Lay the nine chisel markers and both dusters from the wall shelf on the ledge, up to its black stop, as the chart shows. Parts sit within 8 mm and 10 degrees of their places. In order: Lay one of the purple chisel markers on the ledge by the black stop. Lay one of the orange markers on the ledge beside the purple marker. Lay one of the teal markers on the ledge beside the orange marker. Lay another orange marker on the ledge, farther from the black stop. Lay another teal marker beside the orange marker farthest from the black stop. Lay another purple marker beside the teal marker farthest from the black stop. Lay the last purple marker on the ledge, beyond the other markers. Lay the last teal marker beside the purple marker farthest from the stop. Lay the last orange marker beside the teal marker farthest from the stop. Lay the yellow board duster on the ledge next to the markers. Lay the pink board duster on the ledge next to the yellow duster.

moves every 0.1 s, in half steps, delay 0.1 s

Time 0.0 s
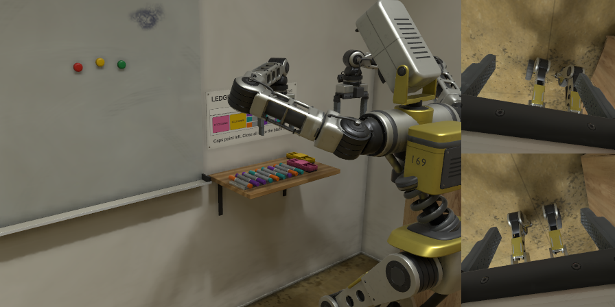C516 R609581646500600500590500544110e680537650 L539585618500600500590500544110e510543553

hold
R511508490 L509510508509502504500
R528520475 L526526519522504510500
R542526465 L536536525532504513500
R543528463 L537538528534504514500
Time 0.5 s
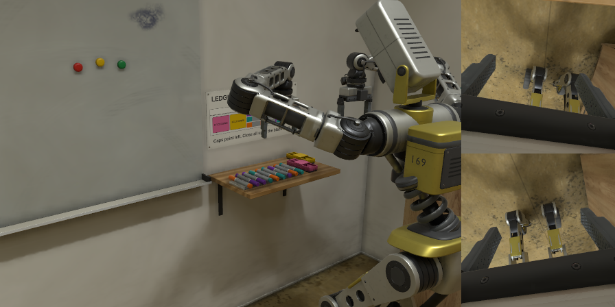C516 R613584642500600500590500544110e683538651 L543589620495599511590500543110e509543553

R543528463 L537538528534504514500
R543528463 L538536529534504514500
R543528463 L537536528535504516500
R543528463e536506492 L537536528535504516500
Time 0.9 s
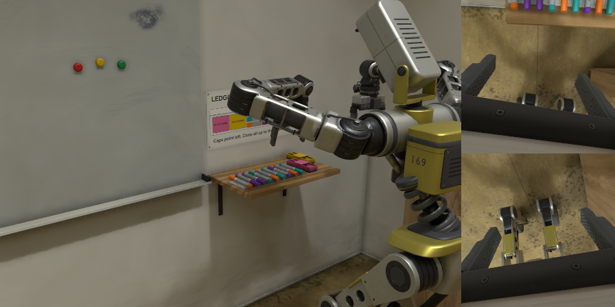C516 R622590634500600500590500544110e691541650 L550597627485592536592500540110e509545554

R543528463e534504491 L538534527534506514500e512504534
R543528463 L538532527534506514500e513504539
R531520475 L528524520525504509500
R514510490 L513510509512502503500
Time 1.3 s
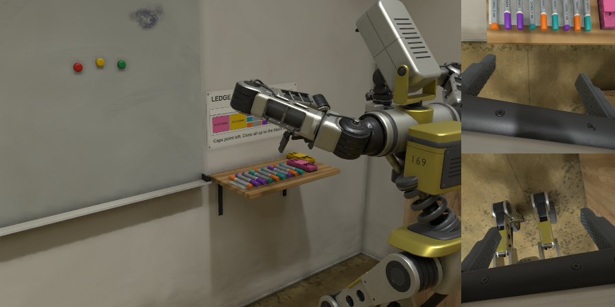C516 R631596626500600500590500544110e699543649 L559605632477579558593500536110e511546562

hold
L500500500
hold
B500500504
B500500513
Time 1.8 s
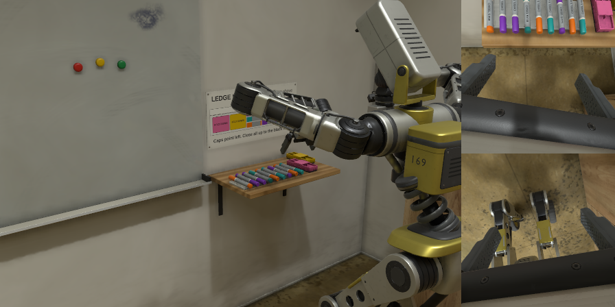C516 R632597626500600500590500544110e701544649 L559605633477576560593500536110e512547564

B500500526
R498498499 L498500499 B500500540
B500500551
R498500499 L498500499 B500500560
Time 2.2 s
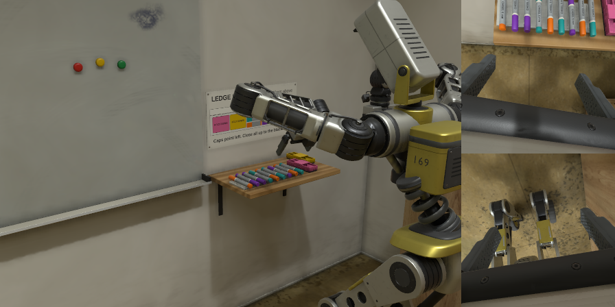C516 R626597625500600500586500551110e693544653 L553605627472577558590500543110e511547555

L498500499 B500500568
L498500499500498500500 B500500573
B500500575
B500500575
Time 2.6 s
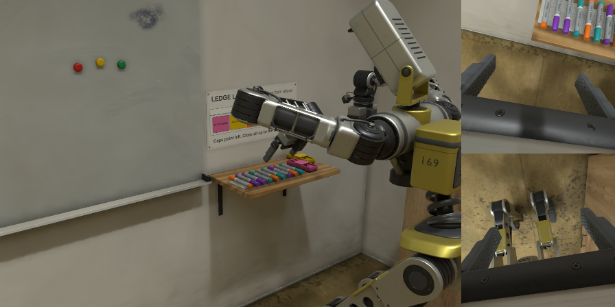C516 R611597623500600500574500567110e670544663 L539605610461577551580500560110e512547530

B500500572
B500500567
B500500560
B500500551
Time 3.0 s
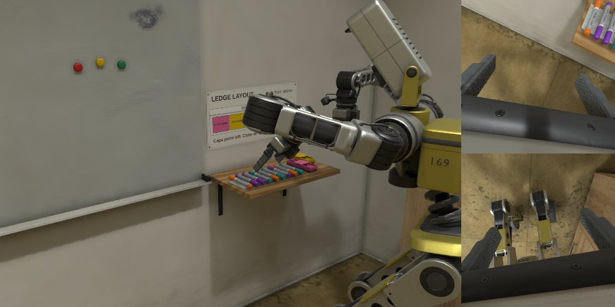C516 R595597616500600500558500582110e644544669 L527605588451577542564500577110e518547505

B500500540
B500500527
L501500503 B500500514
R502500501 L501500503500502500500 B503500504
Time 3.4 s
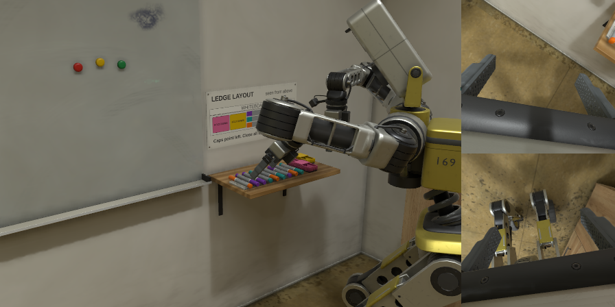C516 R586597611500600500547500588110e629543670 L523605575446577535554500584110e525547491

B512500499
R499500502 B524500499
B536500500
B546500501
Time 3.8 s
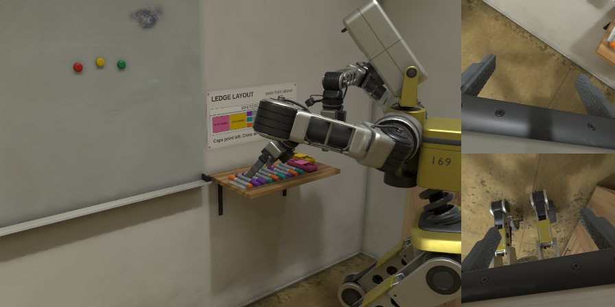C516 R582597613500600500547500588110e624544672 L519605577446576535555500584110e521547492

B553500501
B559500500
B564500500
B566500500
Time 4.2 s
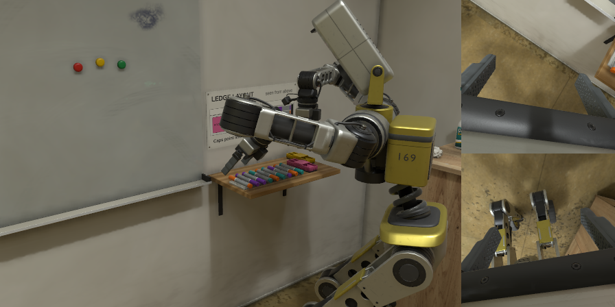C516 R562597624500600500547500589110e604544682 L499605587446576535554500584110e501547503

B565500501
B561500501
B556500500
B549500500
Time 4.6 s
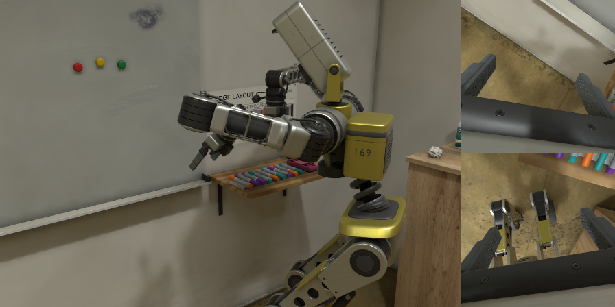C516 R537597637500600500546500589110e579544696 L473605600446577535554500584110e476547516

B541500500
B531500500
B519500500
B507500500
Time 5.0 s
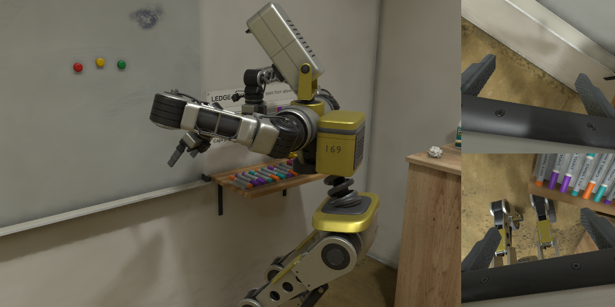C516 R520597645500600500546500589110e562544704 L457605609446577535554500584110e460547524

L503498499 B501500495
B500500485
B501500474
B502500463
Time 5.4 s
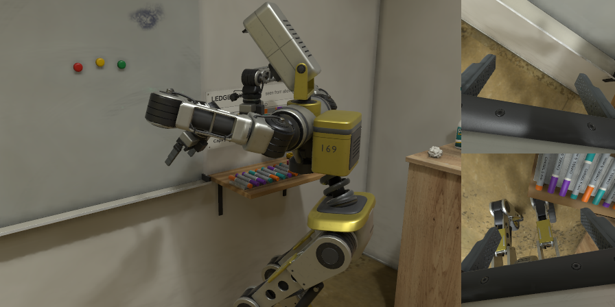C516 R520597647500600500548500588110e563544705 L456605611447577536556500583110e457547527

R502500501 L502500501 B502500454
B503500446
B503500438
L499500502 B503500432
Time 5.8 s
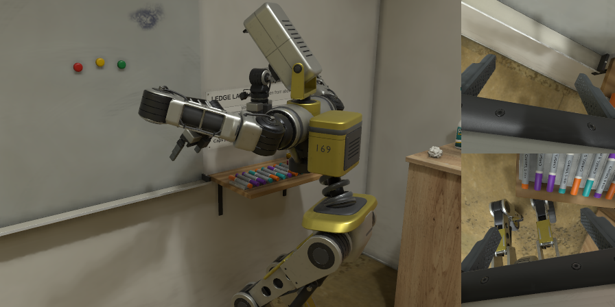C516 R528597653500600500559500581110e579544705 L460605626452577543566500575110e450547543

B503500427
L502500501 B503500423
B503500421
B503499421
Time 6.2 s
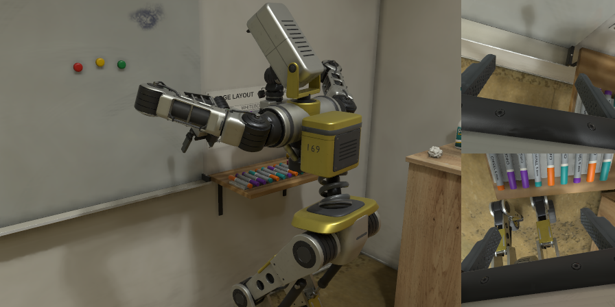C516 R543597660500600500575500566110e604544699 L471605649463577552581500559110e443547570

B503499423
B503500425
B503500429
B503500434
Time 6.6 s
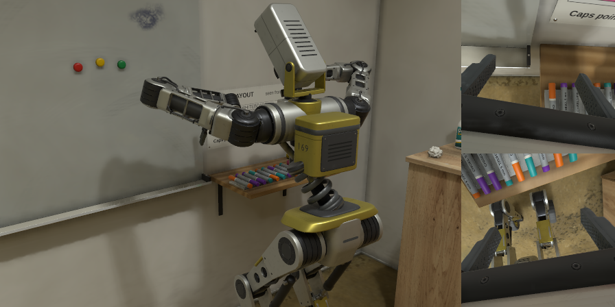C516 R561597663500600500589500546110e629544688 L488605670476577559593500538110e442547600

B503500441
B502500449
L498500499 B501500458
B501500468
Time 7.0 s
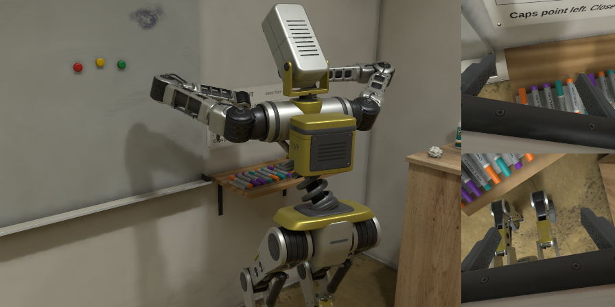C516 R575597663500600500596500529110e646544675 L505605683487577563598500520110e446547622

B501500478
L498500499 B501500489
R498500499
hold
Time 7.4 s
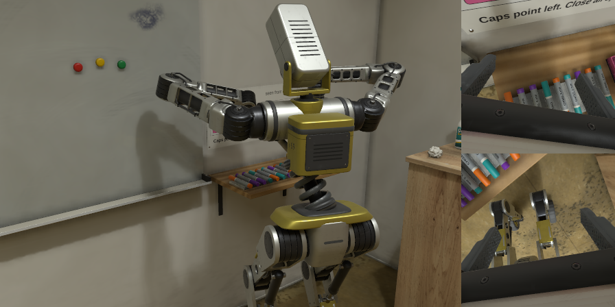C516 R580597663500600500597500522110e652544669 L511605687492577564599500513110e449547631

hold
hold
R500502500 L500502500
R500512500e500512500 L500512500e500512500
R500528500e500528500 L500528500e500528500
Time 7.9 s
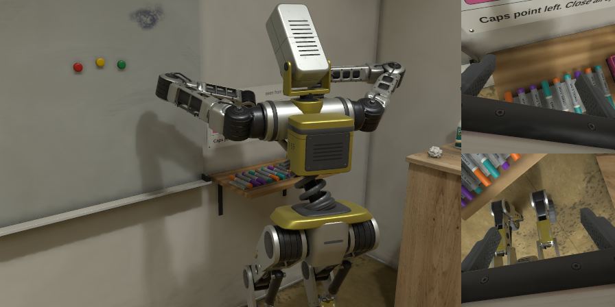C516 R580597663500600500597500522110e652544669 L511605687492576564599500513110e449547630

R500538500e500540500 L500538500e500538500
R500536500e500538500 L500538500e500538500
R500526500e501528498 L500526500e500528500
hold
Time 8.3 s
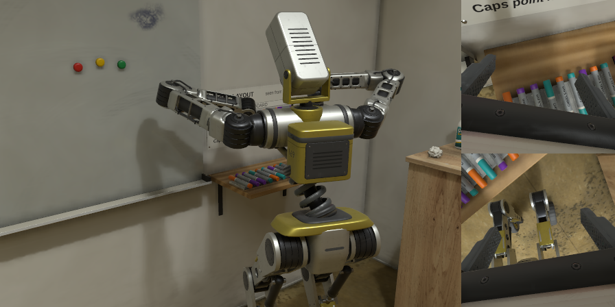C516 R580604662500600500597500522110e652551669 L511613687492577564599500513110e449555631

hold
R500500500 L500500500
hold
hold
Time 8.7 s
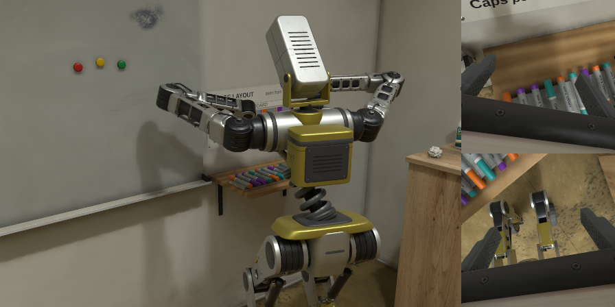C516 R580605663500600500597500522110e652552669 L511614687491576564599500513110e449556630

L508516488487492499460
L516532479474482495460
L520536477470478495460
L519536474469480492460
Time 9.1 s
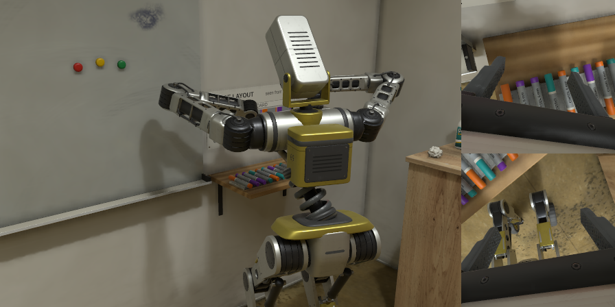C516 R580606662500600500597500522110e652552669 L513617685489582556598500520071e451556634

L517536473470480491460
L517538473470478491500
L519536474470478491500
L519536474472480489500
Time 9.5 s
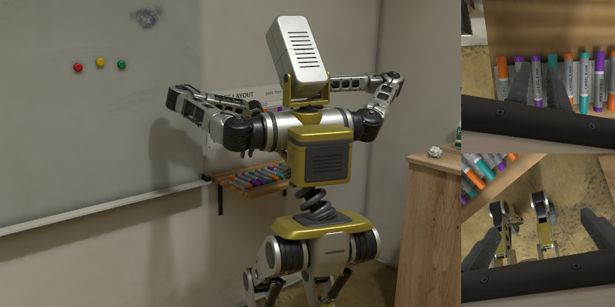C516 R580606662500600500597500522110e652552669 L517625679487593534594500535023e456559640

L518536476473480487500e510520514
L518536476474480485500e503524509
L519538474475480484500e498530506
L518534476475480484500e500526504
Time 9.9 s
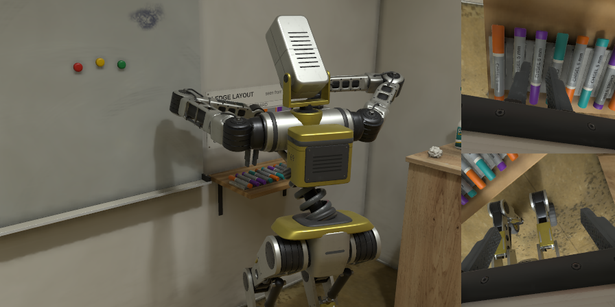C516 R580606662500600500597500522110e652552669 L521633673493599512587500549023e458564643

L510520485485488490500e501518503
L503506495495496497500
hold
hold
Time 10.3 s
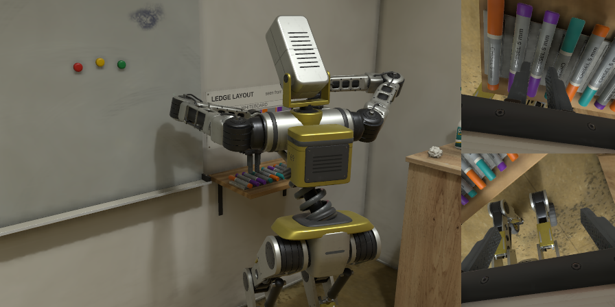C516 R580606663500600500597500522110e652552669 L523638670500600500582500557023e458568644

L501518503
L501534506
L501534503
L500522500
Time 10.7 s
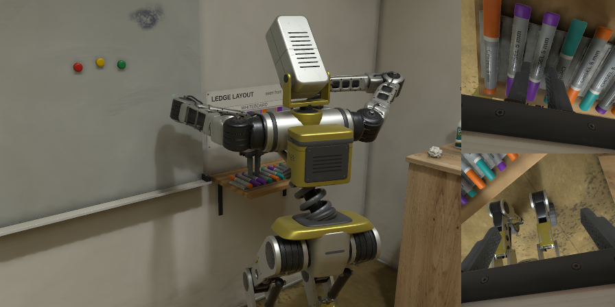C516 R580606662500600500597500522110e652552669 L523642671500600500582500558023e458570644

L500514500
L500510500
hold
hold
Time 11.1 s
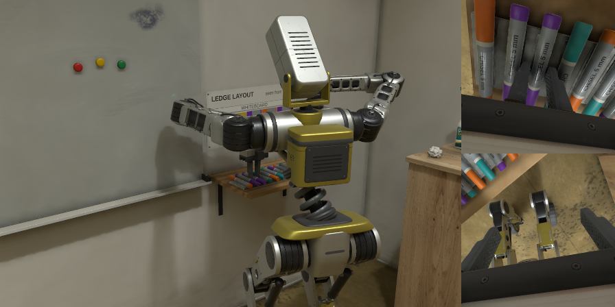C516 R580606663500600500597500522110e652552669 L523645671500600500582500557023e459572645

L502500501500500500489
hold
L500500500
hold
